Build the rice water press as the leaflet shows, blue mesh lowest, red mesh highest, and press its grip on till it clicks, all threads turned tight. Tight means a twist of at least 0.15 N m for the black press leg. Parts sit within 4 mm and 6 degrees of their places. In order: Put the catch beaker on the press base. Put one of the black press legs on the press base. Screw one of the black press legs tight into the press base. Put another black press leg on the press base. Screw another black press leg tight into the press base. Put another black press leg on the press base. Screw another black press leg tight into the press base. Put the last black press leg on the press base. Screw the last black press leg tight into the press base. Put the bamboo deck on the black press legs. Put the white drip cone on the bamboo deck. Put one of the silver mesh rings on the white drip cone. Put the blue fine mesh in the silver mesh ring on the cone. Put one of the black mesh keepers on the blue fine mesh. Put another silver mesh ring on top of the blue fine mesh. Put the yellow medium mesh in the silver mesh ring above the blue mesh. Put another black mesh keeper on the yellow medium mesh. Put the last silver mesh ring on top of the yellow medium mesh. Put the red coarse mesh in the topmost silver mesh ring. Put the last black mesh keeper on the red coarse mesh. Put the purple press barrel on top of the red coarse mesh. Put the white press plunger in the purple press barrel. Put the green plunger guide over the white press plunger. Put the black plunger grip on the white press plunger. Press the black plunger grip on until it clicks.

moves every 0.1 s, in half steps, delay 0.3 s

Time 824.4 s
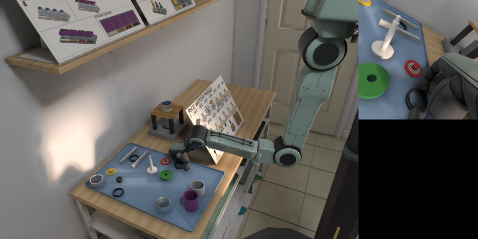C532 R490717493500600500440500580025t522525629i522586631m508553590r487548580e595672455

Rt500505499i501496498
R500494500m500500496r500500496
R500488500m500500496r500500497
R499478501r500500497
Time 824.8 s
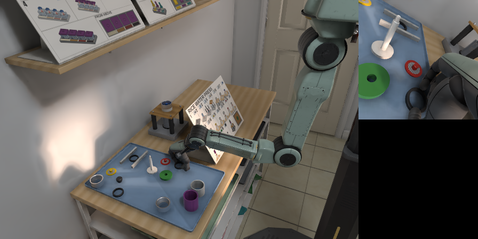C532 R490717493500600500440500580024t522526629i522586631m508552587r487549577e595672455

R499472501m501500496r500500497
R500482500
Rm500500497r500501497
Rm500501497
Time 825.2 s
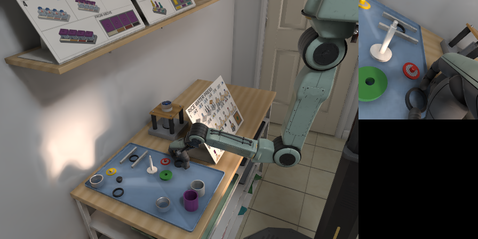C532 R489713493500600500440500580024t522526629i523586630m508552583r487549573e595672455

hold
R499496501r499502499
R490476510
R478456520500502500500
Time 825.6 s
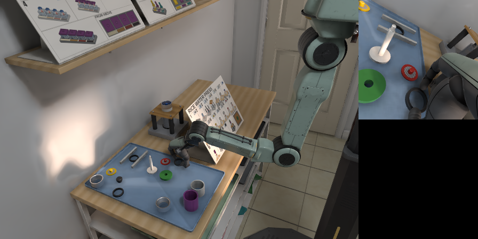C532 R490712493500600500440500580025t522526629i523586630m508553578r487550570e594672455

R465444536501504499500
R454438550501506499500
R451438559
R453438563500504500500
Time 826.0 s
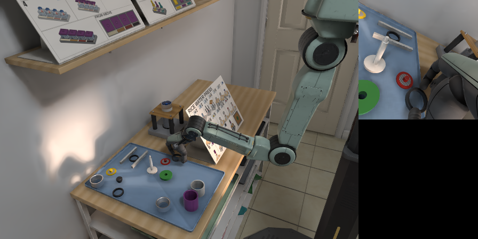C532 R486705496500600500441500581025t522526629i523586630m508553578r486551569e590671456

R457440567500506500500
R464440571
R471442575501502501500
R477444578501502501500
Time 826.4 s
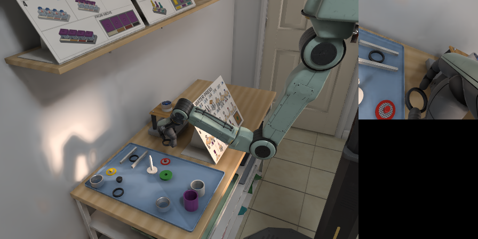C532 R476692509500600500444500583025t522526629i523586630m508553578r486551569e574667462

R487446582
R494450586
R503456589500498500500
R510462590500496500500
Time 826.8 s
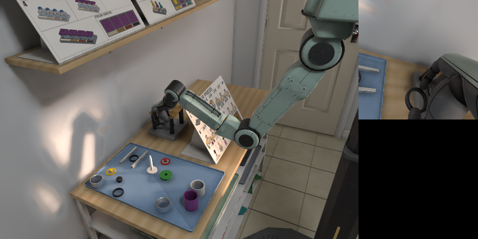C532 R469679526500600500446500584025t522526629i523586630m508553578r486551569e562660471

R515470593501496501500
R518478596501496501500
R517488595500494500500
R514496589
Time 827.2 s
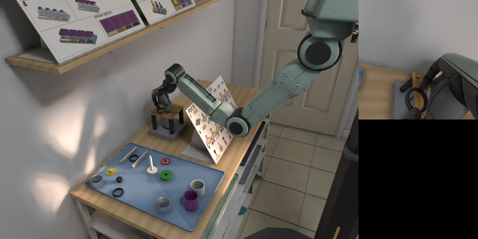C532 R470670547501600500444501583025t522526629i523586630m508553578r486551569e555654483

R509506568501496501500
R505512547
R502508524
hold
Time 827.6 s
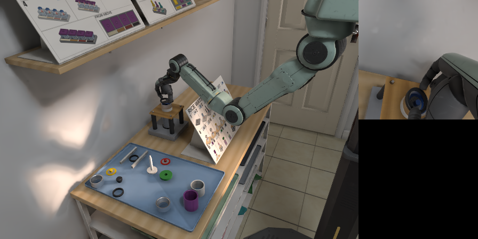C532 R474668567501600499441501581025t522526629i523586630m508554578r486551569e554648495

hold
hold
hold
R503514497
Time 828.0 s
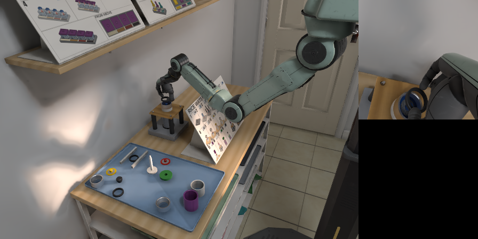C532 R474669571500600500441500580025t522526629i523586630m508553578r486551569e555646498

R506526494
R506524494
R501514499
R500508500
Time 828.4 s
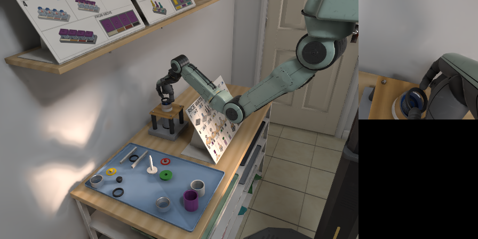C532 R474671571500600500441500580025t522526629i523586630m508554578r486551569e555647498

hold
hold
hold
hold
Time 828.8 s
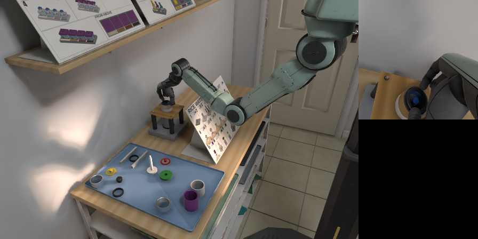C532 R475674571500600500441500580025t522526629i523586630m508554578r486551569e556649496

Rt500502499i500498499
R500498500t500499500i500500501
Ri500501500
R500498500
R500496500t500498500i500503500m500499503r500499503
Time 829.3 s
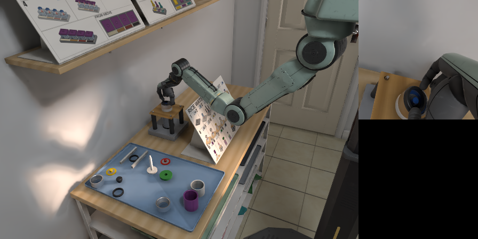C532 R475674570500600500441500580024t522526629i523586630m508554578r486551569e557649496

R500494500m500499507r500499506
R500490500m500499508r501498508
R500486500m500500507
R500474500m500500505r500499504
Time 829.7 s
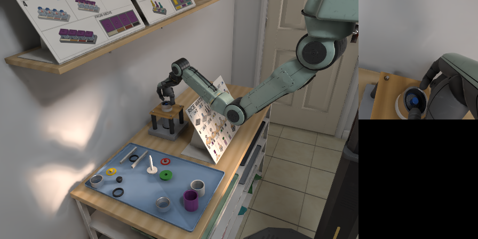C532 R475674570500600500441500580026t522525629i523587630m508553578r486551570e556649496

R500464500
R500464500r500499502
R500472500
R500486500
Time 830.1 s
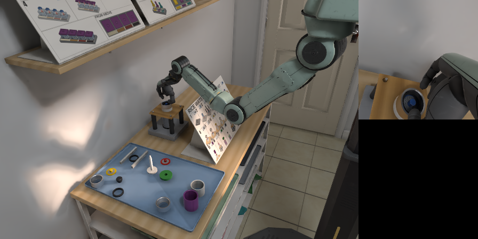C532 R475670570500600500441500580028t522523629i523589631m508552588r487549578e556648497

hold
hold
Rt500500501i499501502m499500501
Rt500495509i500509511m499501514
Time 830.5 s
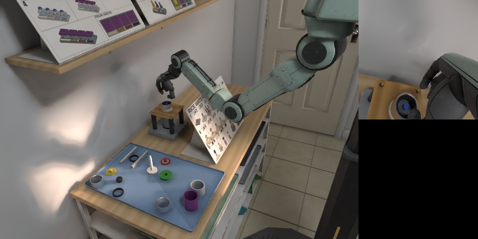C532 R475664570500600500441500580028t522523629i523589631m508552589r487548580e554646498

Rt500482518i502522518m498512537
Rt499470517i506530515m499546555
Rt500472509i506522507m501569544
Rt498483501i506509501m502552521
Ri504505499m502529502
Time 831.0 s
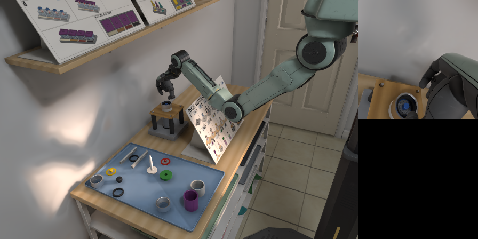C532 R475665570500600500441500580040t522517639i522600643m507553606r487548580e554646498

Rt498496499m501512500
Rm500508500
hold
hold
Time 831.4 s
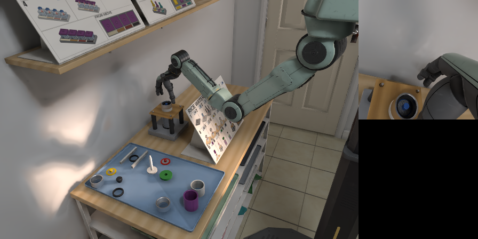C532 R475665570500600500441500580111t521490648i530622650m508618650r487548580e554646498

hold
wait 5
R500494472t500505501i500497501m500499500
R498490439t500509501i500493501m500495500
R499496412t500512501i500490501m500492500
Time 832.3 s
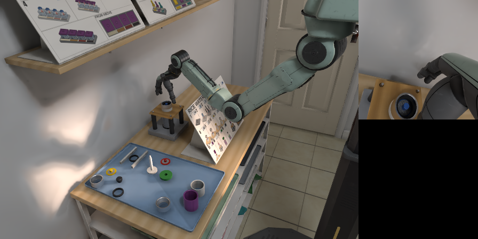C532 R475665570500600500441500580115t520487647i531625649m508625650r487548580e554646498

R500502397t500511500i500489500m500490500
R500510391500500500500t500511500i500490500m500489500
R500514394t500506500i500490500m500489500
R500520394500500500500t500505500i500496500m500495500
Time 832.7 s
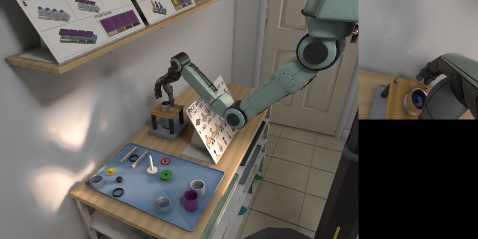C532 R475663556500600500441499581101t520498649i531616650m508619650r487548580e555650492

R501522392i500496500m500495500
R501526392t500505500i500500499m500499500
R501528395t500512500i500496500m500495500r500501497
R501532395t499500500i500499500m500498500r500501500
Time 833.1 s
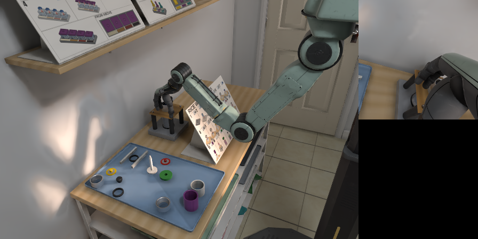C532 R475667532499600501441498581082t520506648i531606650m508608650r487548580e559658479

R501534395t500497500r500500501
R501534398i500501500
R500534400
R500536400t500499500
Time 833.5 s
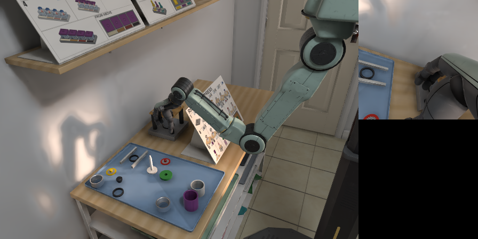C532 R475673509499600501441498581073t519512649i530604650m508605650r487549579e565663467

R499538398
R499538398
R497538400
R497538400
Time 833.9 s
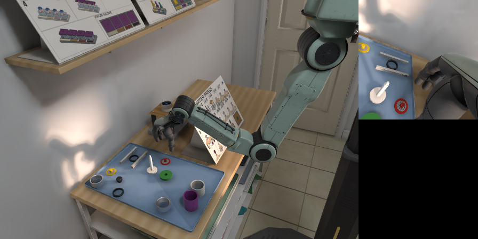C532 R476681486499600502441498581077t520508649i531604650m508605650r487548580e572666457

R497538400
R496536398499498499500
R494536400
R493534401
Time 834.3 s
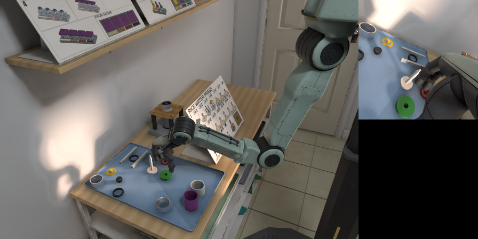C532 R475689464499600502441498581077t520508649i531604650m508605650r487548580e575668450

R493534407496500499500
R495532428
R497526452
R498514476
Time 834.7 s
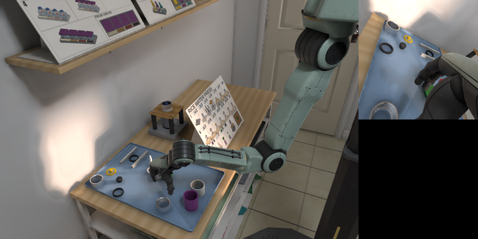C532 R474697441500600501440499580077t520508649i531604650m508605650r487548580e575667444

hold
hold
hold
R499522501t500502500i500498500m500498500
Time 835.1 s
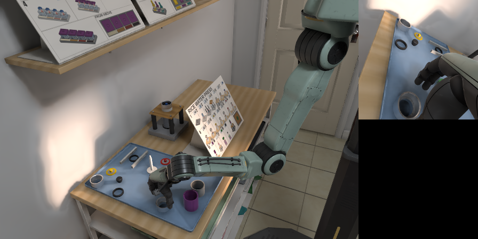C532 R473702432500600500441500580077t520508649i531604650m508605650r487548580e573666440

R499542501t500506500i500495500m500495500
R499540501
R499528501t500505500i500495500m500495500
R501514501t500504500i500495500m500495500
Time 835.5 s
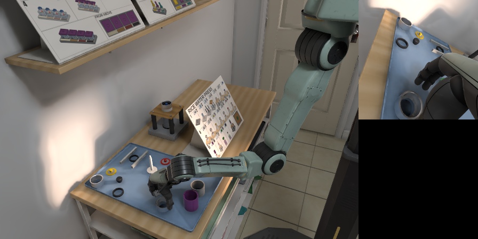C532 R473705432500600500440500580076t520509649i530603650m508604650r487548580e573666441

Rt500504500i500495500m500495500
Rt500504500i500495500m500495500
Rt500504500i500495500m500495500
Rt500504500i500495500m500495500
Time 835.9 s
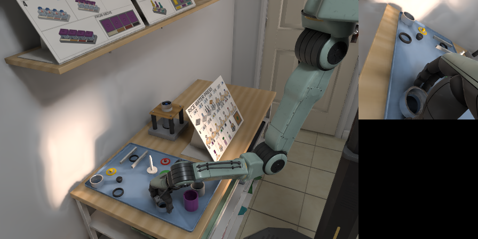C532 R473711432500600500440500580062t520515649i530597650m508597650r487548580e574667441

Rt500504500i500495500m500495500
R500500500t500499500i500501500m500499500
Rt500504500i500498500m500499500r500500499
R500496500t500510499i500496499m500497499r500500496
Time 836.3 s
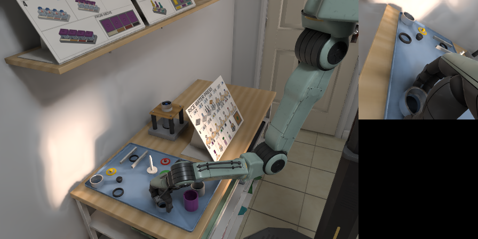C532 R473710432500600500440500580053t520519649i531591650m508591650r487548580e574667441

R499488499t501514498i500493499m500495498
R499482499r500500496
R500480500t501513498i499492499m500493499r500500497
R501488501r500500497
Rr500500497
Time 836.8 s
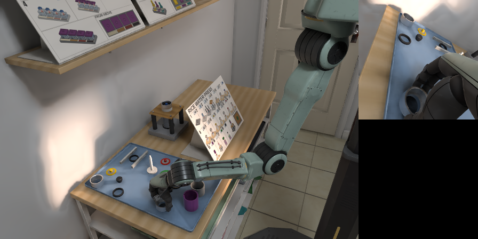C532 R473709432500600500440500580051t520520649i531591650m508591649r487548576e574667441

Rr500501497
hold
R500498503r500501497
R503486523
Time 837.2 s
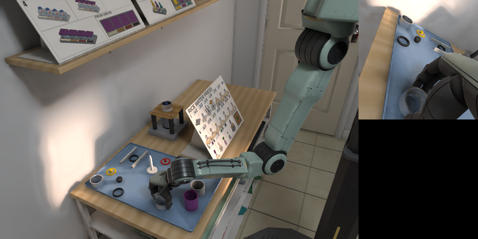C532 R473707432500600500440500580051t520520649i531590650m508590650r487549572e574666441

R506474548
R507470573i499493499r500501498
R507468590
R507468596
R506468595r500501499
